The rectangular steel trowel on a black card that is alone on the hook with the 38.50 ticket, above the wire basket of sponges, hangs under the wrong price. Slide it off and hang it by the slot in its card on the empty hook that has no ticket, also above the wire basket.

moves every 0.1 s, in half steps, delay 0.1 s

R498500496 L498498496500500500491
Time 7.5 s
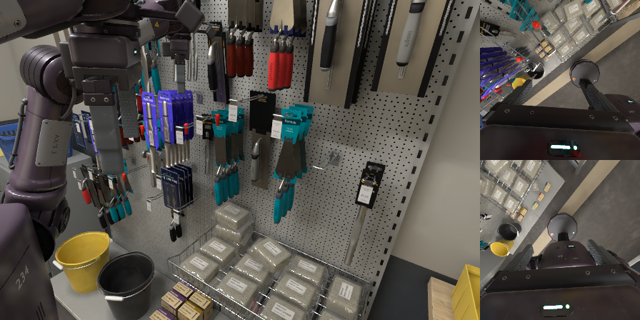C523 R462536324500600500522500402110e435518248 L455534441500600500522500402110e412520373

L486498477502504502500
L464498447503510506500e492492439
L455494438505520510500e500496428
L457490454507528513500
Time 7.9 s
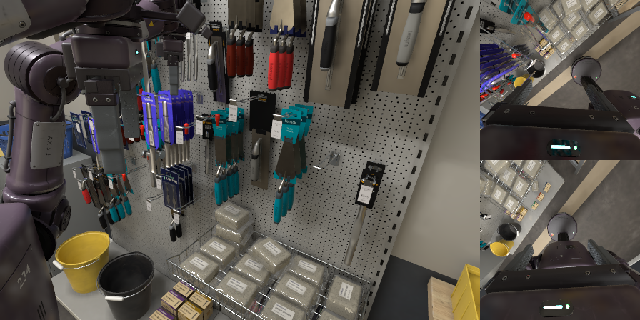C523 R462536324500600499522499402110e435518248 L451534435497600501516502401109e411518366

L463490472506532517500
L464494484506534519500
L460492498504534520500
L451484513502532520500
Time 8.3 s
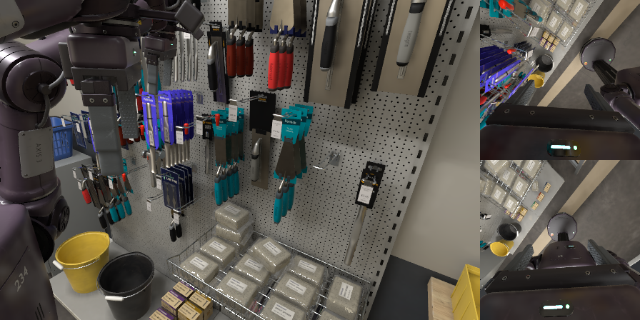C523 R462536324500600499522499402110e435518249 L443533429486599509491508401101e411519355

L446482522500530520500
L446482524500530522500
R498498496 L444484524498530522500
L442486522497530524500
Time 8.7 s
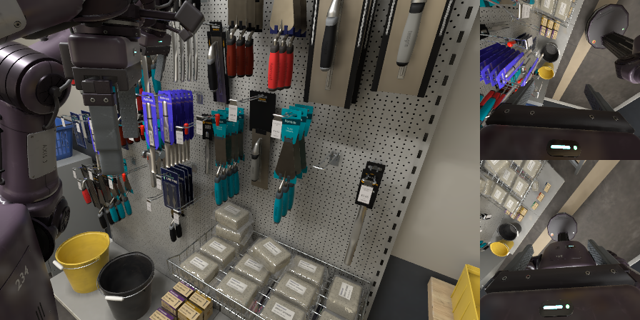C523 R462536324500600499522500402110e435518249 L431529435473595514466504406101e413519354

L438488521495528527500
L435488517493526527500
L423490514491520529500
L407492510489512533500
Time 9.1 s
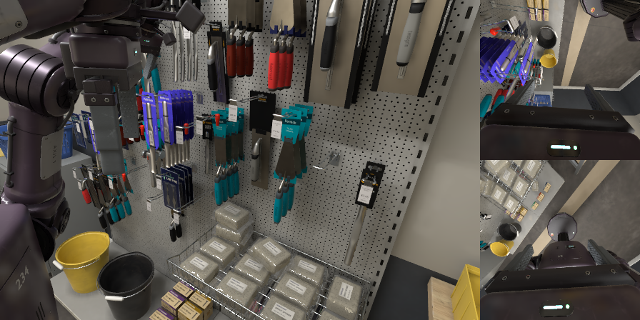C523 R462536324500600499522500402110e435518249 L418527440457589516448490415101e416520355

L398494509487506534500
L400494509488506535500
L412494507490508535500
L432494505492510537500
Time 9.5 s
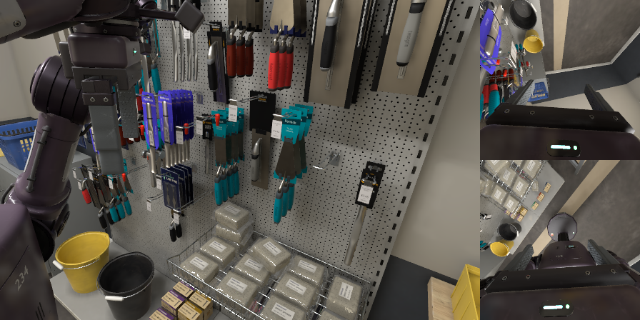C523 R462536324500600499522500402110e435518249 L396526443437576511448469420101e426524358

L450494501492510537500
L467494495492512535500
L483494488489514533500
L496494480489516533500
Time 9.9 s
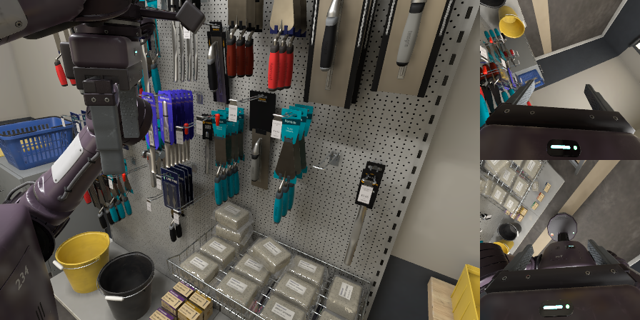C523 R462536324500600499522500402110e435518249 L387525443420558513452450428101e442535365

L510494477489516533500
L522494478489514533500
L532496477492514535500
L536498476492514535500
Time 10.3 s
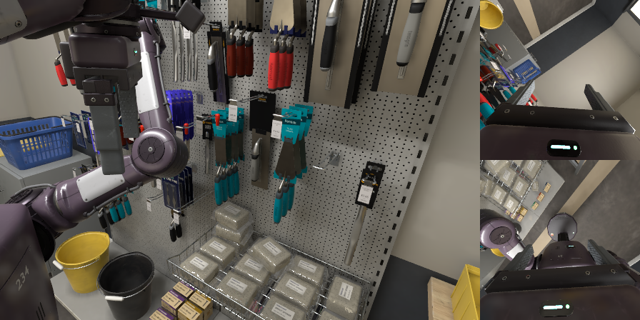C523 R462536324500600499522500402110e435518249 L390524439410540519458435437101e458555371

L540498476491514533500
L540500476491516533500
L542502477491516533500
L544502477493516533500
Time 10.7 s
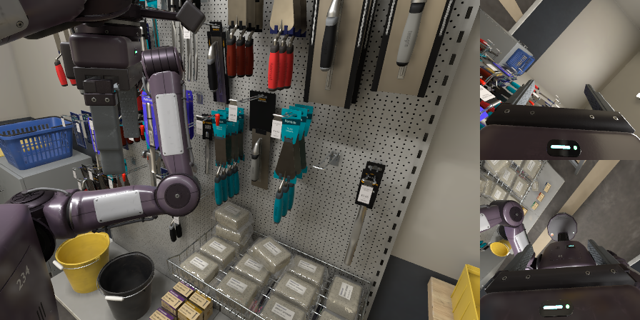C523 R462536324500600499522499402110e435518249 L400524434405514529472420447101e466580374

L544504479493516533500
L546506481491516533500
L546508483491514533500
L546508483493514533500
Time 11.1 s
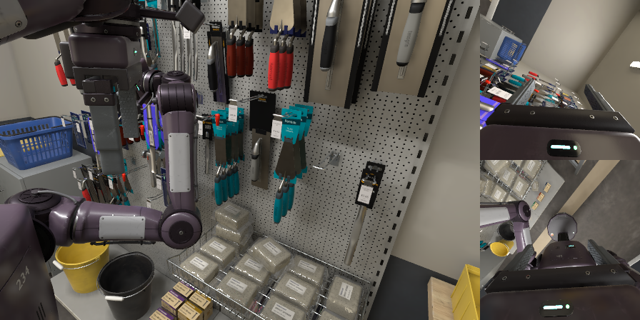C523 R462536324500600499522500402110e435518249 L411526431409492541488412455101e466601374

L548508483493516533500
L549510485493516533500
L549512487494516535500
L551514489492514535500
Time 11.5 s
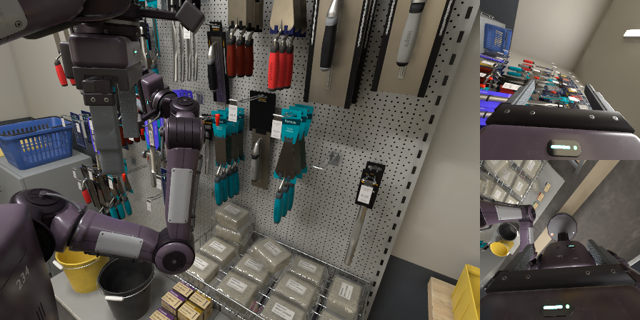C523 R462536324500600499522500402110e435518249 L422528428419472552506408460101e462618372

L551516489491514533500
L551516489493516533500
L553516486493516533500
L553518486494516535500
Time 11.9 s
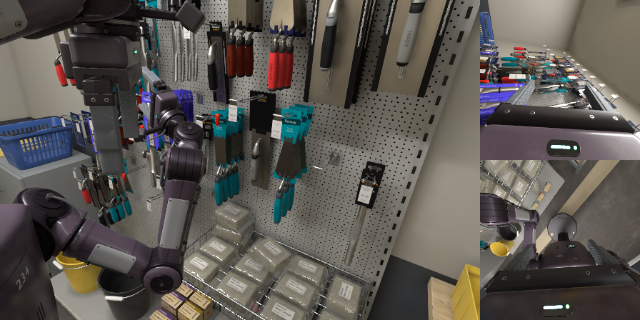C523 R462536324500600499522500402110e435518249 L434532426436456563526410464101e455632369

L553520488494516535500e461548496
L551522491493514533500
L551524489491514533500
L553524486491516533500
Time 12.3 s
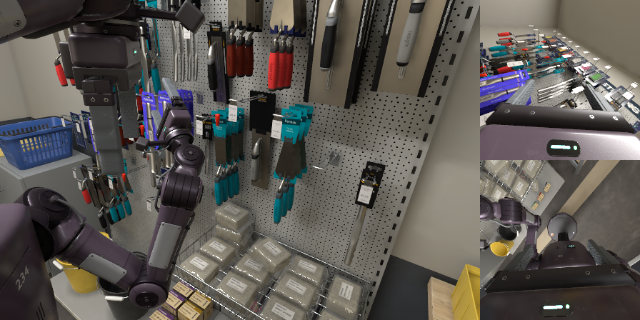C523 R462536324500600499522500402110e435518249 L446537423457446572544418464101e447642368

L553526486494516535500
L553528486494516535500
L551530487493516533500
L551530487493516533500
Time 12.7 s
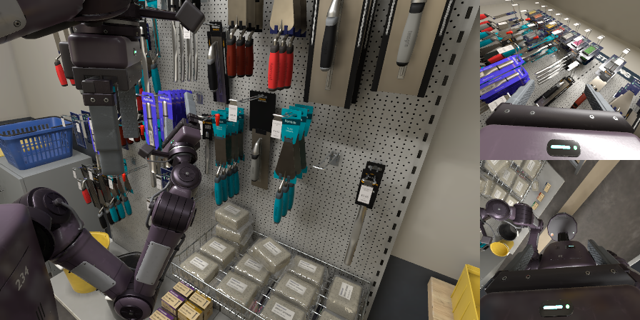C523 R462536324500600499522500402110e435518249 L459543421481442579560430462101e439650365

L551532487494514535500
L551534485494514535500
L551536485496516535500
L551536485495516533500e476514503
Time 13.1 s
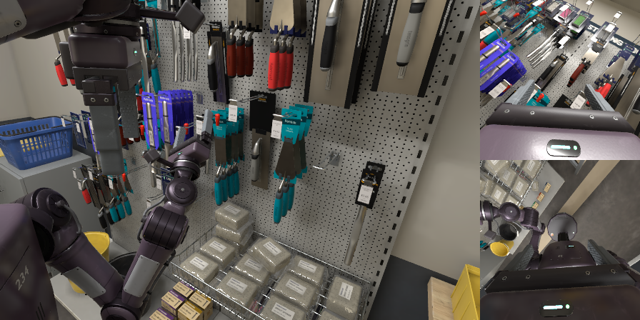C523 R462536324500600499522500402110e435518249 L470551418506444582572446458101e432655362

L548538483493516533500e481510508
L546540483494516535500e482510500
L546542483494516535500
L544544481494516535500
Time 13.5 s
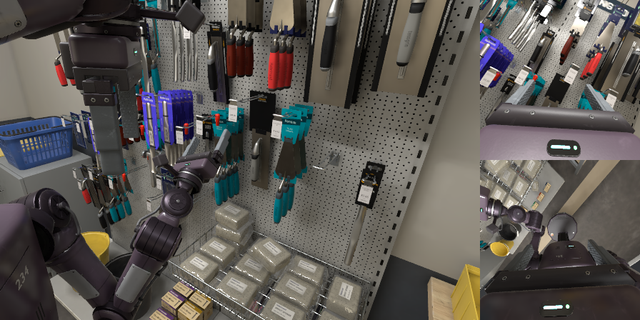C523 R462536324500600499522500402110e435518249 L482560414530452582579464450101e427658362

L542544479496516535500
L540546480496516535500
L538548480495516533500
L534548478495518533500
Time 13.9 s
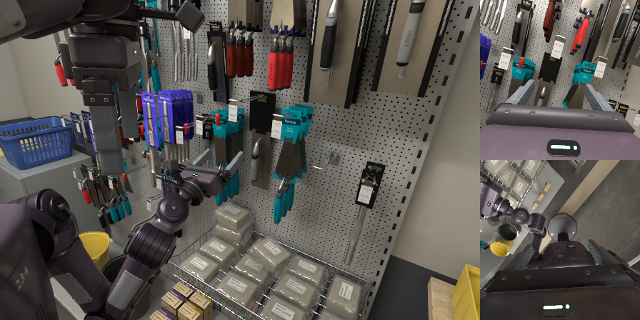C523 R462536323500600499522500402110e435518249 L491570410550466579580483442101e424660359

L528546479495518533500
L524542481495516529500e498500500
L517528486498512520500e503500512
L505510493e503500508
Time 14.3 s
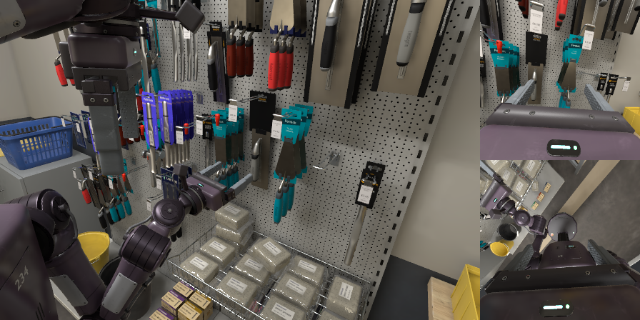C523 R462536323500600499522500402110e435518249 L498580406566481573574499433101e421660357

Le502498502
hold
hold
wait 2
L496498498
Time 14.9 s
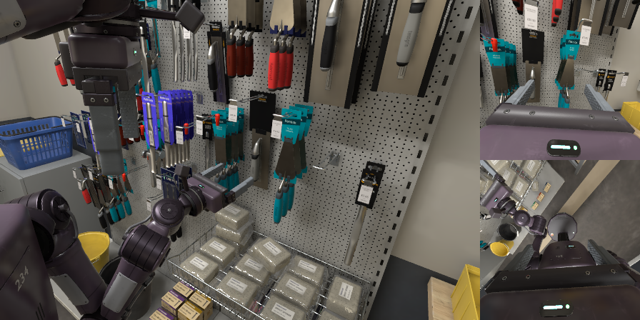C523 R462536324500600499522500402110e435518249 L498581406567482572573500432101e422660358

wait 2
L494498503500498500500
L479500514500496500500
L463504532502492498500
L460508559504488498500
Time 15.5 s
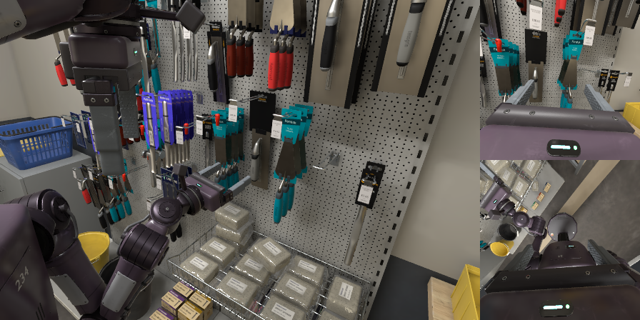C523 R462536323500600500522500402110e435518249 L496581408566482573574500433101e421661358

L466508580504486496500
L485506590504488496500
L505504590504488498500
L521502586504490498500
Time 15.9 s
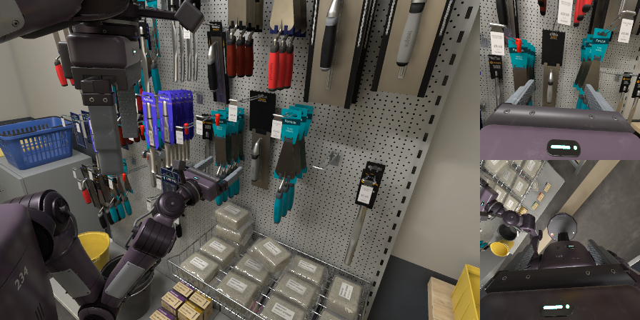C523 R462536324500600499522500402110e435518249 L491583426558479579581500441101e414663368

L529500581504492498500
L529498567502492498500e515486543
L523496548502494498500e517486532
L513496525e510494515
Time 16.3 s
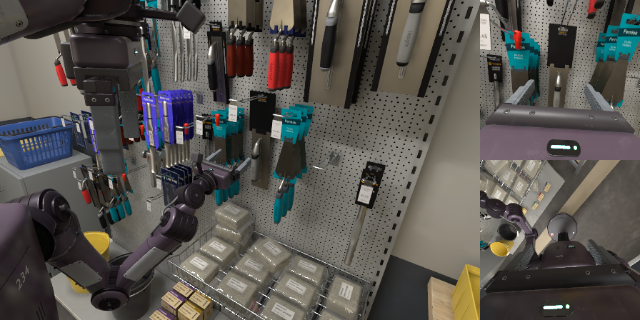C523 R462536324500600499522500402110e435518249 L497584443552476582584500446101e416661378

hold
hold
hold
hold
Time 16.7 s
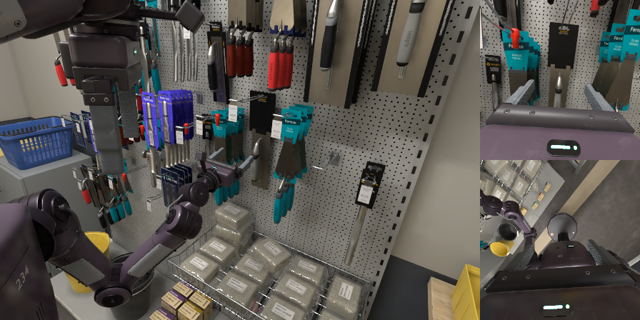C523 R462536324500600499522500402110e435518248 L498583445552476582585500447101e417660380

hold
L500498496
L501498494
hold
hold
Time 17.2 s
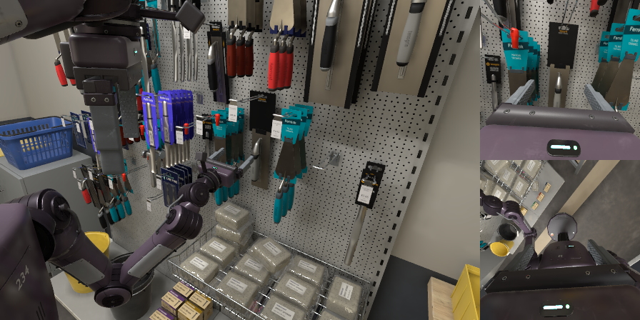C523 R462536324500600499522499402110e435518249 L499583445552476582585500447101e417660380

hold
L512494523
L531490549
L543488566
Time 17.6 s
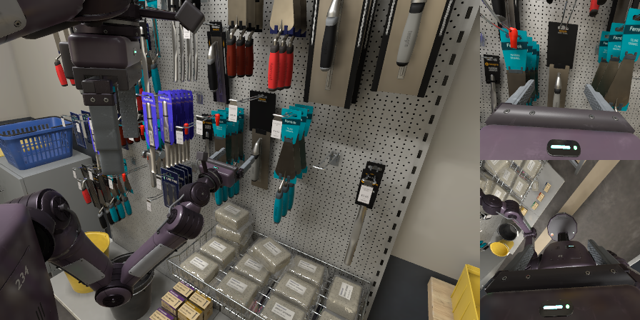C523 R462536324500600499522500402110e435518249 L500583447552476582585500447101e418659381

L548490575
L551492579
L548494577
L542494570
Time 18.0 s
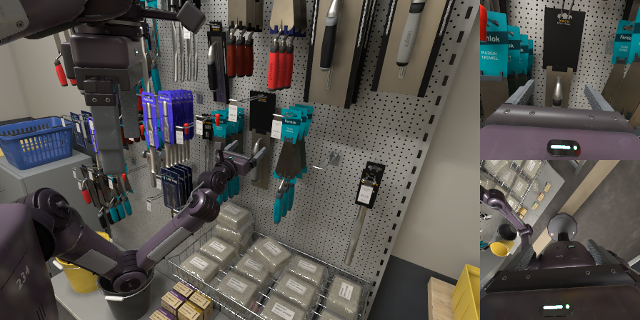C523 R462536324500600499522500402110e435518249 L511582463552476582585500447101e425653388

L536496559
L527496543
L519496530
L512496519
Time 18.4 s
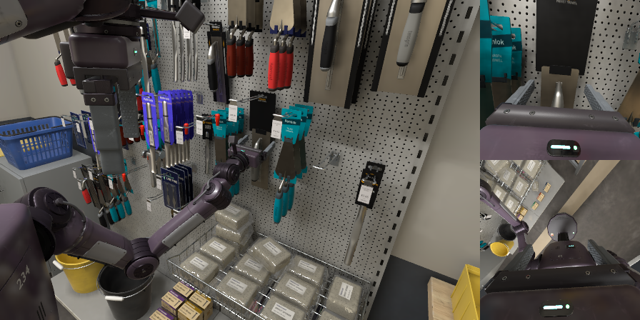C523 R462536324500600499522500402110e434518248 L519581476552476582585500447101e431647394

L507498509
L502498502
hold
L498496498
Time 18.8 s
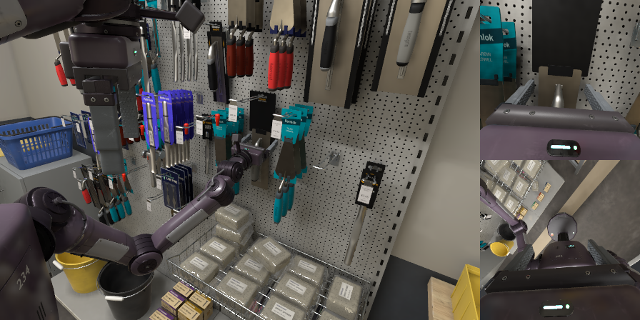C523 R462536324500600499522500402110e434518248 L522581480552476582585499447101e433645395

L498496498500500502460
L498498496500500502460
L498498496500500500460
L498498496500500500460
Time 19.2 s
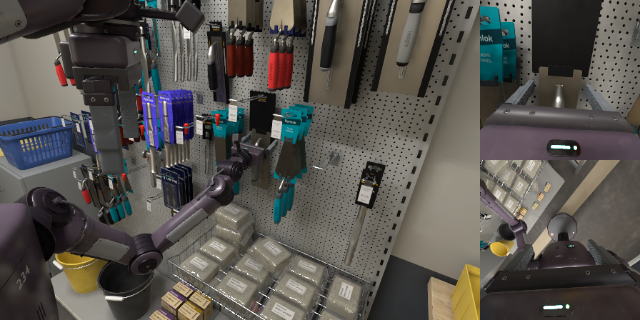C523 R462536324500600499522500402110e434518248 L522581480552476582585500447097e433645395

L498496496500500500460
L498496496500500500490
L500496496500500500490
L498496496500500500490
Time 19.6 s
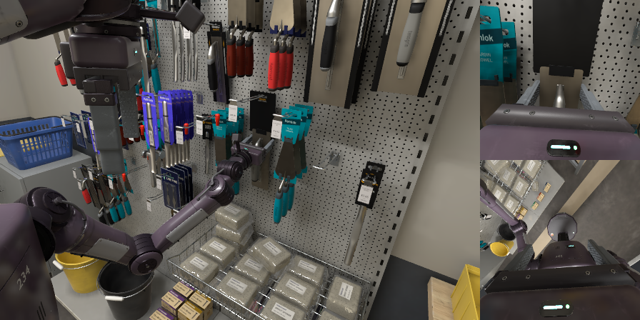C523 R462536324500600499522499402110e434518248 L522581480552476582585500447076e433645395

L498496496
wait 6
L496494496
hold
hold
hold
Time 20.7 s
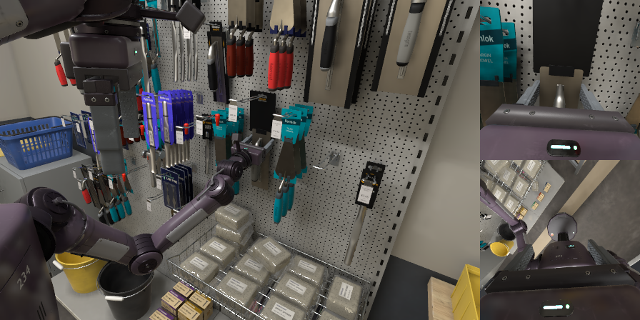C523 R462536324500600499522499402110e434518248 L521581480552477582585500447076e433645395

L495494494
L491492487502500500500
L478492462502498500500
L463492438500494500500
L458492426500492500500
